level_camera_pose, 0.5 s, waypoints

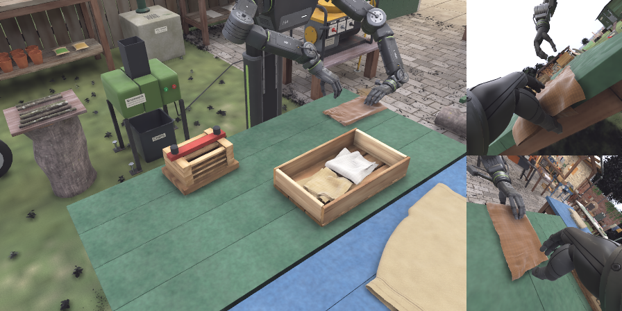R 351 757 1390, 8 100 -3, 91 -9 -40, 34, tips 12 16 105, 18 62 105, 4 63 105, -10 63 102, -23 65 92. L 546 864 1459, -51 73 -46, 55 68 49, 75, tips 12 4 105, 17 -85 106, 3 -84 105, -11 -82 103, -23 -82 89. Base. Camera 858, -4 60 80, 100 6 0
R588689598508600497591491460034t500500500i500500500m500500500r500500500l500500500 L636716615449573454555568549075t500500500i500500500m500500500r500500500l500500500 B500500500

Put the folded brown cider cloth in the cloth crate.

L640715617449573454555568549044t501474500i500514502m500508500r500502500l500502501
